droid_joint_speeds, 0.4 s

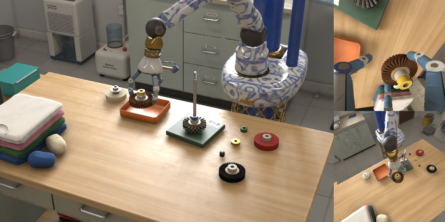R joints 10 33 -26 87 23 51 -31, 572 -247 186, 25 -5 -97, 95 -20 25, 92, tips 0 -52 147, 49 23 147, -51 24 147. Torso joints 573. Base. Camera 2023 522 1105, -77 -37 -52, -42 91 -2

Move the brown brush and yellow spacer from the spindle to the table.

[0.29, 0.53, 0.19, -0.28, 0.19, -0.24, -0.22, 0.45, 0.000, 0.000, 0.000, 0.000, 0.000, 0.000, 0.000, 0.000, 0.000, 0.000, 0.000, 0.000, 0.000]
